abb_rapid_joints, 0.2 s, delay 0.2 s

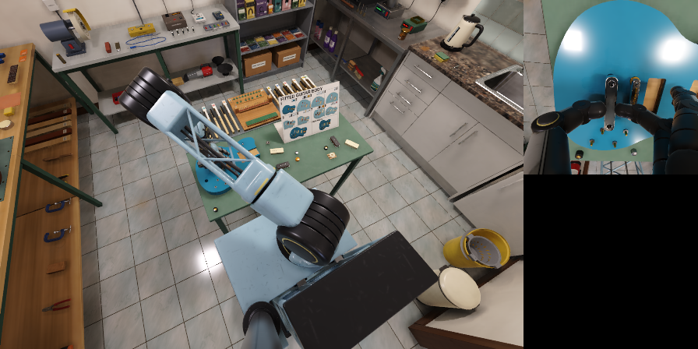R joints -28 70 -23 95 49 27 65, 709 113 80, -1 -3 -100, -3 -100 4, 12, tips 0 -19 158, 30 106 171, 0 16 160, -30 112 168. Torso joints 823. Camera -2 172 1117, 43 -23 -87, -48 -88 0
MoveAbsJ [-28.0,70.1,-23.0,94.8,49.4,26.5,64.6], vmax, fine, tool0;
g_MoveTo 11.6;
Set_thumb [0.0,-18.9,157.7];
Set_index [30.3,105.6,171.0];
Set_middle [0.0,16.0,159.8];
Set_ring [-30.3,112.0,167.5];
Set_torso [823.2];

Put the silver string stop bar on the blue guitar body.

MoveAbsJ [-27.7,71.0,-22.5,94.1,49.6,26.1,64.5], vmax, fine, tool0;
g_MoveTo 0.0;
Set_thumb [0.0,-17.2,156.8];
Set_index [30.3,105.6,171.1];
Set_middle [0.0,13.2,158.8];
Set_ring [-30.3,114.3,166.2];
